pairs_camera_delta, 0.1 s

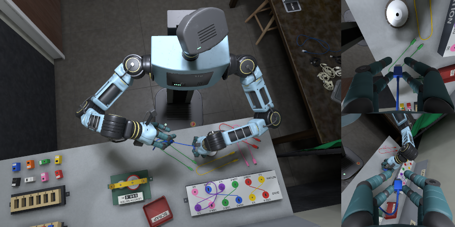R -10 87 759, 74 22 64, 49 47 -73, 23, tips 19 -20 131, 19 20 131, -19 15 131, -19 -15 131. L 135 174 1038, -23 27 94, 0 96 -27, 23, tips 19 19 131, 19 -20 131, -19 -15 131, -19 15 131. Base. Camera 1209, 0 -25 -97

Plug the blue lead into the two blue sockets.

R: position x=-6 y=+9 z=+48 rotation rx=-13.6 ry=-10.6 rz=-11.1 grip=-1 thumb thumb_x=+0 thumb_y=+0 thumb_z=+0 index index_x=+0 index_y=+0 index_z=+0 middle middle_x=+0 middle_y=-18 middle_z=-8 ring ring_x=+0 ring_y=+19 ring_z=-8 | L: position x=+66 y=-6 z=-9 rotation rx=+1.4 ry=-0.2 rz=-0.8 grip=-1 thumb thumb_x=+0 thumb_y=+0 thumb_z=+0 index index_x=+0 index_y=+0 index_z=+0 middle middle_x=+0 middle_y=+18 middle_z=-8 ring ring_x=+0 ring_y=-18 ring_z=-8 | base forward=+0 left=+0 turn_left=+0.0
